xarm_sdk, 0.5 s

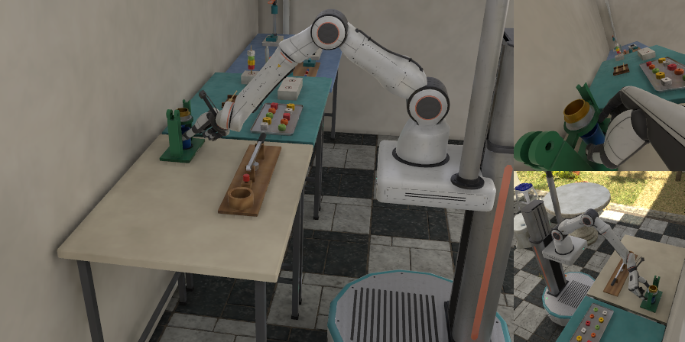R 858 -150 67, 81 -7 -58, -10 -99 -2, 36, tips 21 27 177, 21 106 178, 9 63 102, -14 58 88, -31 56 80. Camera 217 1663 875, 19 -87 -45, -98 -20 -1
arm.set_servo_cartesian([857.8, -149.6, 66.9, -177.6, -54.2, -7.9])
arm.set_gripper_position(223)
arm.move_thumb(21.2, 27.3, 176.8)
arm.move_index(21.0, 105.8, 178.3)
arm.move_middle(8.6, 62.8, 101.5)
arm.move_ring(-13.9, 57.6, 88.1)
arm.move_little(-30.8, 56.0, 80.4)

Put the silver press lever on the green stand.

arm.set_servo_cartesian([784.8, -142.0, 89.2, -177.6, -54.2, -7.9])
arm.set_gripper_position(218)
arm.move_thumb(21.3, 27.5, 176.8)
arm.move_index(20.9, 105.5, 178.2)
arm.move_middle(9.0, 62.0, 104.8)
arm.move_ring(-13.9, 57.7, 93.3)
arm.move_little(-29.9, 55.6, 84.7)
